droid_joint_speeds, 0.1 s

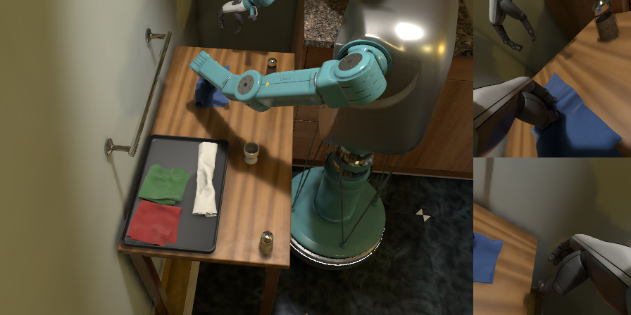R joints 99 46 -125 104 27 -52 101, 566 -258 122, 14 -2 -99, 98 -12 14, 45, tips 15 16 124, 21 77 125, 4 77 125. L joints 62 -3 -67 36 80 -46 -51, 556 -56 14, 1 -2 -100, -29 96 -3, 0, tips 16 -43 122, 22 -57 124, 4 -56 124. Torso joints 304. Base. Camera 83 983 1107, 20 -56 -81, -94 -34 0

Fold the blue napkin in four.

[0.00, 0.01, 0.00, 0.02, -0.01, -0.01, 0.01, 0.53, 0.000, 0.000, 0.000, 0.000, 0.000, 0.000, 0.000, 0.000, 0.000, 0.05, 0.17, -0.08, 0.43, -0.16, -0.10, 0.40, 1.00, 0.000, 0.000, 0.000, 0.004, 0.015, -0.002, 0.000, 0.000, 0.000, 0.001, 0.000, 0.000, 0.00]
